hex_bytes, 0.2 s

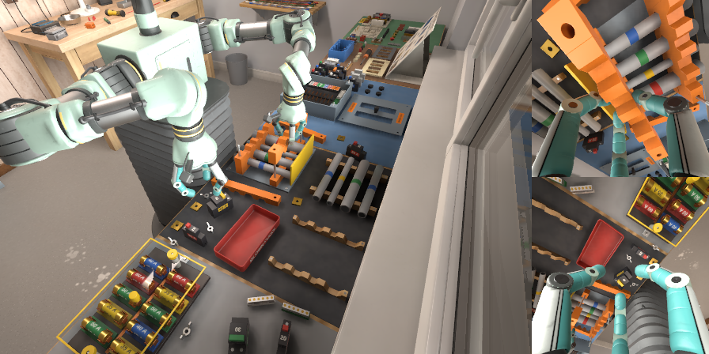R -161 482 463, 0 100 0, -88 0 48, 50, tips 0 -33 147, 28 16 147, -29 17 147. L 60 596 791, -4 100 9, -87 -7 48, 30, tips 0 28 147, 17 -12 145, -16 -12 145. Base. Camera 1492, -3 70 71, 100 4 0

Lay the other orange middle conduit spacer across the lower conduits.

800800800800800800A5B8008008008008008008008008007FB7F9833800800800E53800800800800800800800800800800800800
